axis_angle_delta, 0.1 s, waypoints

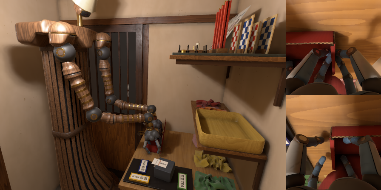R 633 28 854, 21 0 -98, 69 71 15, 84, tips 0 -54 178, 55 2 179, 2 50 178, -54 0 178. L 628 238 854, 25 1 -97, -69 70 -17, 11, tips 0 16 177, 14 -1 177, 1 -14 178, -15 2 177. Base. Camera 815 -1073 1624, -25 93 -26, 97 26 2

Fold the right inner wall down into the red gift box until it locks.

right position: 0.0 0.1 0.1; rotation: -0.93 0.38 0.01 0.6; gripper: 11.3; thumb: 0.0 -0.4 0.0; index: 2.3 -0.2 -0.1; middle: -0.3 2.5 -0.1; ring: -0.4 0.0 0.0
left position: 0.0 -0.1 0.0; rotation: -0.09 0.70 -0.70 0.6; gripper: 0.0; thumb: 0.3 -1.9 -1.2; index: -2.0 1.5 -1.3; middle: -1.4 2.4 -1.6; ring: 2.0 -1.5 -1.3
base: 0.0 0.0 0.0
